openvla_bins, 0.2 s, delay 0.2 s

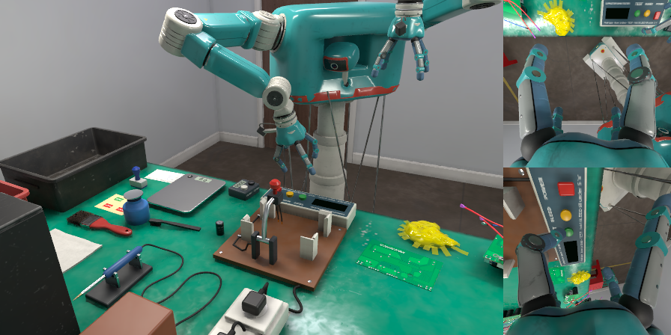R 135 -17 1076, 33 81 48, 90 -42 10, 80, tips 0 -47 123, 95 0 109, 0 47 123, -95 0 109. L 371 -242 947, 3 91 42, -96 15 -24, 126, tips 0 73 123, 73 0 123, 0 -73 123, -73 0 123. Camera 592, -3 -91 -42

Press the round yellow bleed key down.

129 129 129 128 128 128 163 128 128 128 128 128 128 128 128 128 128 128 128 128 128 128 128 128 128 255 128 128 128 128 128 128 128 128 128 128 128 128
